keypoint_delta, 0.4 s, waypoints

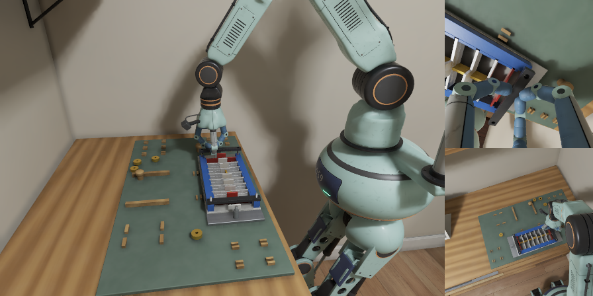R -24 435 811, 3 100 3, -16 -3 99, 10, tips 0 -20 132, 5 7 131, -7 7 130. Base. Camera 1353, 1 47 88, 100 -2 0

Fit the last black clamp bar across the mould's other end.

R502504503494499503498501485t500511494i493491493m507494493
